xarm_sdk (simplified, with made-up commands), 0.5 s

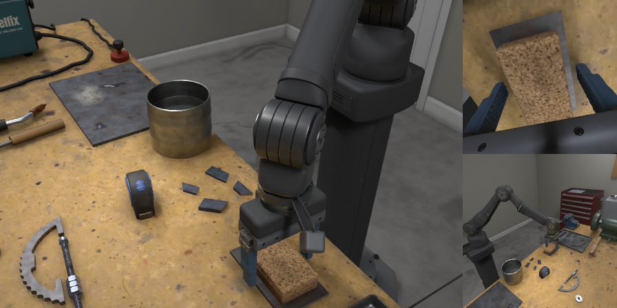R 376 -540 25, 0 0 -100, -1 -100 0, 90. Camera 744 -846 561, -69 42 -59, 52 85 0
arm.set_servo_cartesian([376.2, -540.4, 25.0, -179.9, -0.1, -0.8])
arm.set_gripper_position(693)

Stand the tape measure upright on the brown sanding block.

arm.set_servo_cartesian([356.4, -551.0, 68.9, -179.9, 0.0, -1.8])
arm.set_gripper_position(694)
